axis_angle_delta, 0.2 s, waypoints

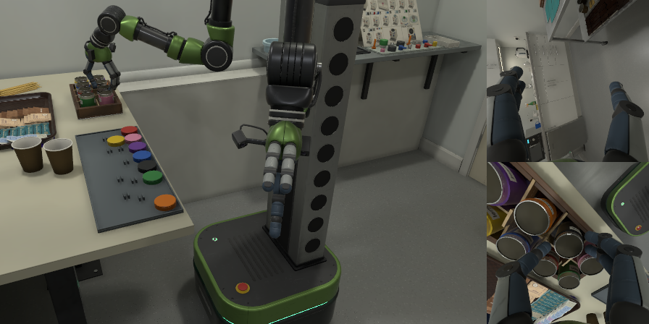R 454 -411 824, -1 0 -100, -75 66 0, 51, tips 0 -35 145, 12 33 147, -12 34 147. L 323 599 952, 48 75 -45, -25 -38 -89, 126, tips 0 75 145, 12 -74 147, -12 -74 147. Base. Camera 573 1020 1306, -36 -79 -50, -91 41 3

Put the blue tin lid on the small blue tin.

right position: 0.1 0.1 1.4; rotation: -0.93 -0.36 0.02 0.1; gripper: 5.1; thumb: 0.0 0.0 0.0; index: 0.0 0.0 0.0; middle: 0.0 0.1 0.0
base: 0.0 0.0 0.0
